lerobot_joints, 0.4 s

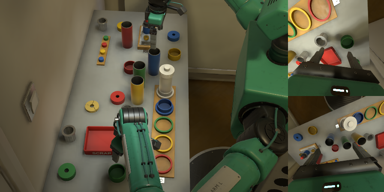R joints 109 48 -87 120 -71 98 -107, 464 -189 243, 0 0 -100, 0 100 0, 110. L joints 108 62 -110 130 86 -73 45, 472 248 104, 18 -9 -98, 40 92 -1, 79. Torso joints 544. Camera 267 815 1085, 15 -63 -76, -97 -24 1
{"right_j1.pos": 108.8, "right_j2.pos": 48.1, "right_j3.pos": -87.4, "right_j4.pos": 119.7, "right_j5.pos": -70.8, "right_j6.pos": 97.9, "right_j7.pos": -106.7, "right_grip.pos": 100, "left_j1.pos": 108.4, "left_j2.pos": 61.8, "left_j3.pos": -110.0, "left_j4.pos": 130.2, "left_j5.pos": 86.2, "left_j6.pos": -73.1, "left_j7.pos": 45.0, "left_grip.pos": 72, "t1.pos": 543.8}

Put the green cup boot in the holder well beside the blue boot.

{"right_j1.pos": 108.8, "right_j2.pos": 48.0, "right_j3.pos": -87.4, "right_j4.pos": 119.7, "right_j5.pos": -70.8, "right_j6.pos": 98.0, "right_j7.pos": -106.7, "right_grip.pos": 100, "left_j1.pos": 104.9, "left_j2.pos": 66.1, "left_j3.pos": -111.7, "left_j4.pos": 126.7, "left_j5.pos": 83.0, "left_j6.pos": -72.1, "left_j7.pos": 41.1, "left_grip.pos": 72, "t1.pos": 543.9}
